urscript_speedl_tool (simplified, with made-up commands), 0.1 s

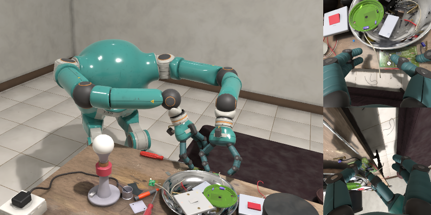R 166 637 951, 47 86 -20, 59 -14 80, 70, tips 0 -44 145, 12 43 147, -12 43 147. L 228 632 876, -10 78 -62, -89 21 41, 62, tips 0 39 139, 12 -40 141, -12 -40 141. Camera 663, 3 42 91, 100 -6 0

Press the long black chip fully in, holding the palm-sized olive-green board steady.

right: speedl(in_tool([0.000, 0.000, 0.000, 0.00, 0.00, 0.00]), a=5)
right: rq_move(111)
right: set_thumb([0.000, 0.000, 0.000])
right: set_index([0.000, 0.000, 0.000])
right: set_middle([0.000, 0.000, 0.000])
left: speedl(in_tool([-0.013, 0.007, 0.018, 0.00, 0.00, 0.00]), a=5)
left: rq_move(123)
left: set_thumb([0.000, 0.000, 0.000])
left: set_index([0.000, 0.000, 0.000])
left: set_middle([0.000, 0.000, 0.000])
